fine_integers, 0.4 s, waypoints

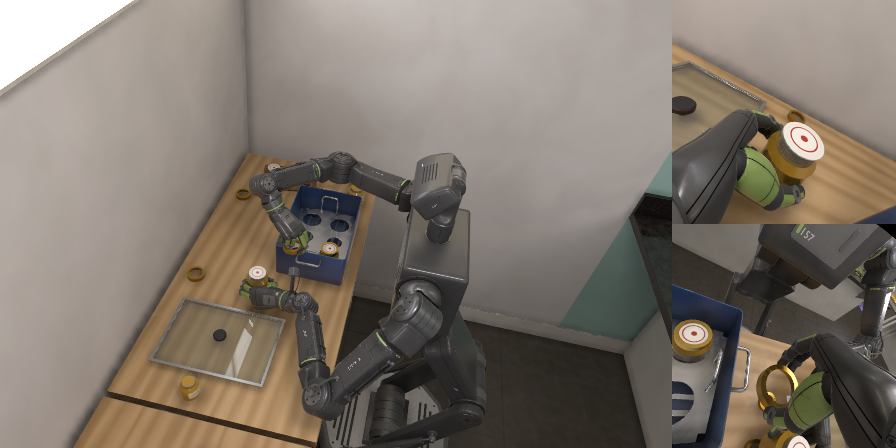R 434 -80 205, -1 0 -100, -92 39 1, 51, tips 15 12 124, 24 78 125, 6 78 125, -10 42 56, -22 42 51. L 526 -3 84, 44 -78 -44, -87 -50 0, 60, tips 14 -10 124, 24 -84 126, 6 -85 125, -10 -42 56, -22 -41 51. Base. Camera 166 1018 1348, 9 -73 -68, -97 -21 9
43446,-8042,20546,17313,-26097,-20,5116,1548,1225,12439,2367,7843,12518,642,7838,12527,-1008,4235,5619,-2182,4169,5119,52588,-261,8372,19848,-11521,12321,6008,1442,-956,12430,2373,-8396,12553,632,-8531,12534,-1007,-4207,5633,-2173,-4149,5138,0,0,0

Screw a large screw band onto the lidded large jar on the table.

43771,110,18874,21282,-22973,64,3659,1736,4330,11750,2188,6290,12233,622,6088,12030,-1055,4187,5666,-2117,4083,5187,46748,1124,8628,18650,-12636,11592,4518,1737,-4084,11848,2264,-6824,12422,607,-6809,12211,-1058,-4160,5682,-2098,-4063,5202,-11,10,-1
